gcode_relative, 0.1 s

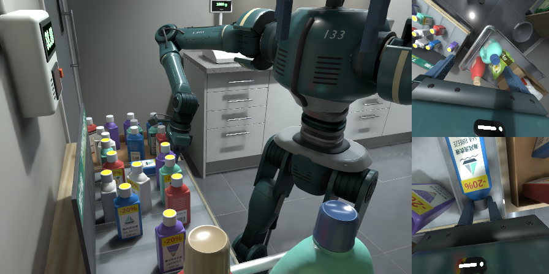R 323 -310 22, 23 -11 -97, -41 -91 1, 30. L 438 199 479, 0 0 -100, 0 100 0, 110. Base. Camera 834 409 529, -61 -67 -42, -74 67 1

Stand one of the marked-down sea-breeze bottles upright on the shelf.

T1 G91 G1 X-0.2 Y0.0 Z0.4 A0.1 B-0.1 C0.0 S26.5
